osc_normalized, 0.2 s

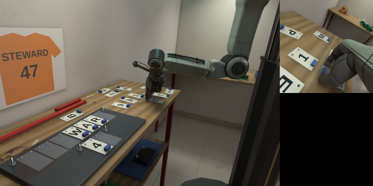R 459 -74 24, 18 -4 -98, -21 -98 0, 15, tips 20 32 148, 20 81 150, 8 52 89, -13 48 80. Base. Camera 349 906 381, 15 -93 -33, -98 -18 6

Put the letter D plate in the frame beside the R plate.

[0.001, 0.000, -0.016, 0.000, 0.000, 0.000, 0.80, 0.000, 0.011, -0.001, -0.001, -0.009, 0.004, 0.000, 0.000, 0.000, -0.003, 0.000, -0.009, 0.000, 0.000, 0.000]
